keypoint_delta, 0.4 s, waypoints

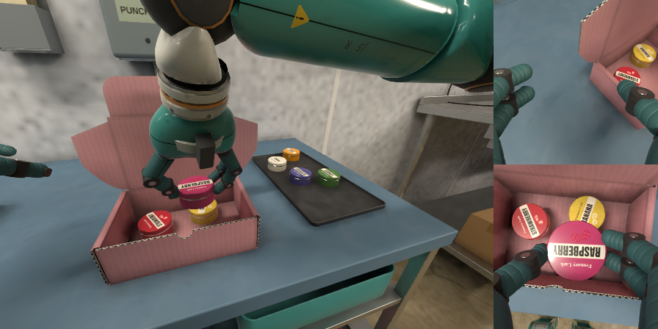R -78 154 252, -20 88 42, 90 0 44, 46, tips 0 -32 145, 12 31 146, -12 32 146. L -302 104 226, 33 57 75, 92 0 -40, 79, tips 0 49 145, 12 -48 147, -12 -48 147. Base. Head -17 25. Camera 262, 0 42 91, 100 0 0

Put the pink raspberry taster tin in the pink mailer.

R486504495514500508488500495t500513497i500490498m500489498 L500500500501500500501500500t500500500i500500500m500500500 B500500500
